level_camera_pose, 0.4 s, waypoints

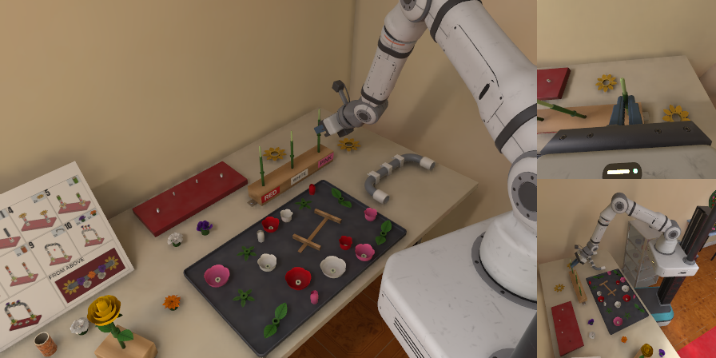R 114 704 1084, -51 64 58, 75 -1 66, 6. Base. Camera 1553, -4 63 77, 100 6 0
R528676521449564558575499566006 B500500500

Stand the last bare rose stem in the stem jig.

R529679521449564558575499566000
